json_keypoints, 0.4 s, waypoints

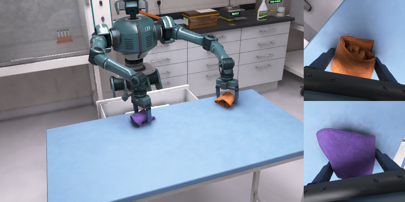R 612 -133 856, 5 2 -100, -93 -36 -6, 97. L 608 358 858, 5 4 -100, 83 56 6, 97. Base. Camera 1954 -465 1648, -86 25 -45, 30 95 -5
{"right": {"points": [605.7, -134.7, 976.2, 666.7, -111.8, 859.6, 557.7, -153.8, 853.1]}, "left": {"points": [602.8, 353.5, 977.4, 656.6, 390.4, 861.0, 559.7, 325.3, 854.3]}, "base": [0.0, 0.0, 0.000]}

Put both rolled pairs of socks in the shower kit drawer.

{"right": {"points": [605.6, -134.6, 976.1, 660.2, -114.4, 859.2, 564.2, -151.2, 853.4]}, "left": {"points": [602.8, 353.5, 977.4, 650.1, 386.1, 860.5, 566.2, 329.7, 854.7]}, "base": [0.0, 0.1, 0.000]}
